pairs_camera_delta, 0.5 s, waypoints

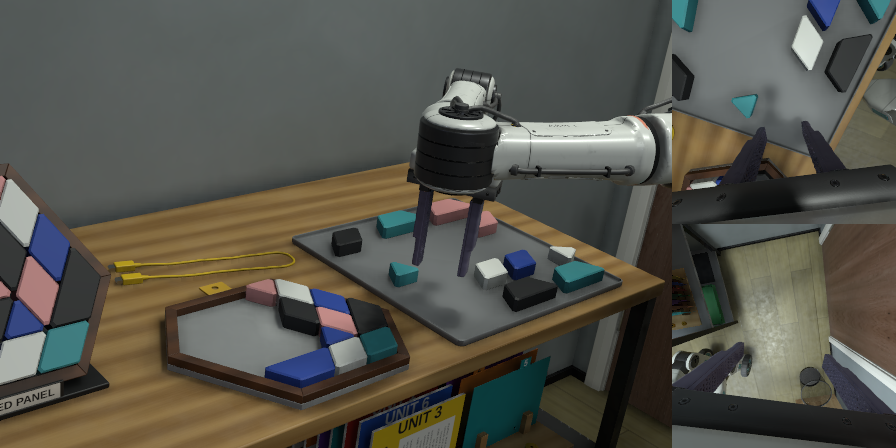R 909 -190 1880, -11 91 40, 92 -5 39, 128. L 155 55 1476, -11 91 39, 93 23 -28, 58. Base. Camera 692, 11 -91 -39

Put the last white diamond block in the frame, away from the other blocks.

R: position x=+0 y=+0 z=+0 | L: position x=+87 y=-16 z=+92 rotation rx=-2.6 ry=+22.4 rz=+9.6 | base forward=+0 left=+0 turn_left=+0.0
